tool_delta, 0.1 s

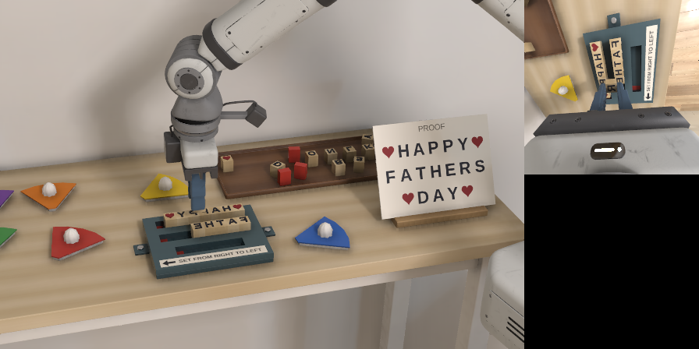R -91 667 1089, -3 99 12, 20 13 -97, 19. Base. Camera 743, 1 50 87, 100 -1 0

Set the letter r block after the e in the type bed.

R477516506500499494481 B500500500
